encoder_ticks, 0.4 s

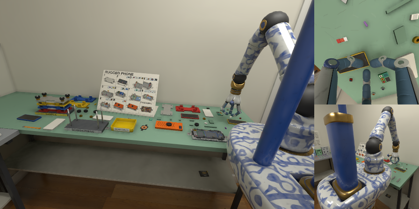R joints -14 37 -9 115 11 29 -36, 474 43 61, 0 0 -100, 84 54 0, 18, tips 0 -17 132, 15 9 133, -15 9 132. Torso joints 590. Base. Camera -466 471 504, 92 5 -40, 8 -100 5
1892,2469,1944,3353,2172,2381,1642,18,0,-17,132,15,9,133,-15,9,132,590,0,0,2048

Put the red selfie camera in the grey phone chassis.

2006,2544,1913,3203,2195,2461,1590,19,0,-17,132,15,9,133,-15,9,132,590,0,0,2048
